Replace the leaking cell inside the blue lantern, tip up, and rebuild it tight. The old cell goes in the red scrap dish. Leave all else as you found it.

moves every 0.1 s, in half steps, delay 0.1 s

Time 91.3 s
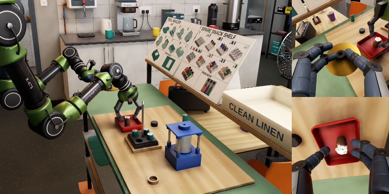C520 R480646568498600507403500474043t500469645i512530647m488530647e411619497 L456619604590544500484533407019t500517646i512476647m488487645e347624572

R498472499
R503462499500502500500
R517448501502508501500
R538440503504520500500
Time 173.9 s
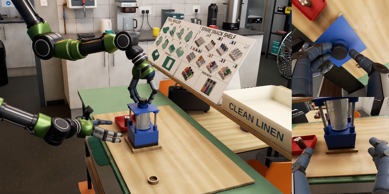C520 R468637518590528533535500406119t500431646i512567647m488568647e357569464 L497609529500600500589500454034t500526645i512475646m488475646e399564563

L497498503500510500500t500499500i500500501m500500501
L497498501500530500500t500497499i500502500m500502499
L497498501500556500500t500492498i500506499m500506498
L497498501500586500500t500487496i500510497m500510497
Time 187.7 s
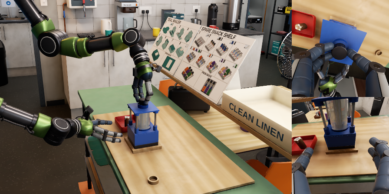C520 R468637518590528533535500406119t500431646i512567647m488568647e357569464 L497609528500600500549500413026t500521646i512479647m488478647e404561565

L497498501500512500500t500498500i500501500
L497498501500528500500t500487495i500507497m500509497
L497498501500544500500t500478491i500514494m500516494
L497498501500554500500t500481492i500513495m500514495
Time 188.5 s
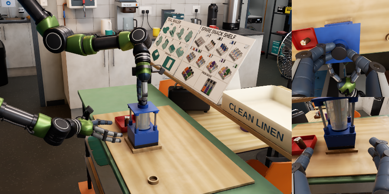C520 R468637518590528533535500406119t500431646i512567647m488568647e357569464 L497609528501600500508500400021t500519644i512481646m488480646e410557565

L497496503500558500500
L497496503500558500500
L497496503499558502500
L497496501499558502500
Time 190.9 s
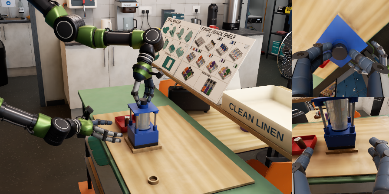C520 R468637518590528533535500406119t500431646i512567647m488568647e357569464 L497609528500600500442500418041t500530645i512472646m488472647e422545562

Lt500505500
Li500497500
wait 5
L497496501500496500500
L497492501500490500500
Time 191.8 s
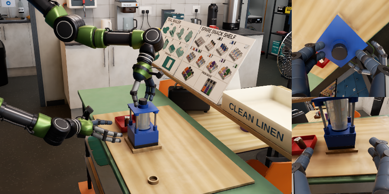C520 R468637518590528533535500406119t500431646i512567647m488568647e357569464 L497609528500600500442500418064t500541645i512460646m488460647e422545562

L497484501500478500500
L497474501500464500500
L490460502500448500500
L477444503500436500500
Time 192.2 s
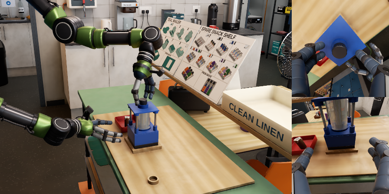C520 R468637518590528533535500406119t500431646i512567647m488568647e357569464 L497607528500600500452500412064t500541645i512460646m488460647e421547562

L457434503498432499500
L436434503498440499500
L427444503498456499500
L437458503500470500500
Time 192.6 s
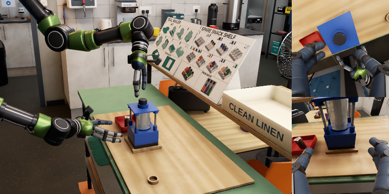C520 R468637518590528533535500406119t500431646i512567647m488568647e357569464 L491597528500600500487500401064t500541645i512460646m488460647e410557565

L457474503500482500500
hold
hold
L496498500
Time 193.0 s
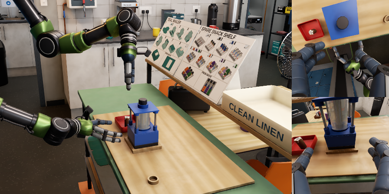C520 R468637518590528533535500406119t500431646i512567647m488568647e357569464 L483592529501600500501500400064t500541645i512460646m488460647e403562566

hold
hold
hold
hold
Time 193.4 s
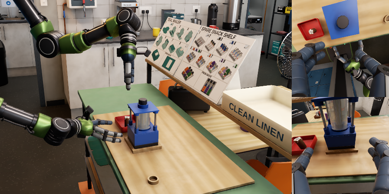C520 R468637518590528533535500406119t500431646i512567647m488568647e357569464 L483592529500600500501500400064t500541645i512460646m488460647e402562566

hold
hold
hold
hold
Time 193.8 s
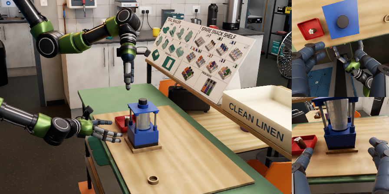C520 R468637518590528533535500406119t500431646i512567647m488568647e357569464 L483592529500600500501500400064t500541645i512460646m488460647e402562566

hold
hold
hold
hold
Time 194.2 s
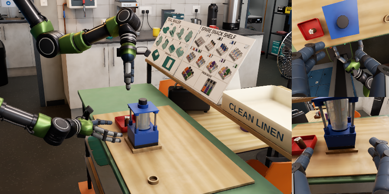C520 R468637518590528533535500406119t500431646i512567647m488568647e357569464 L483592529500600500501500400064t500541645i512460646m488460647e402562566

done
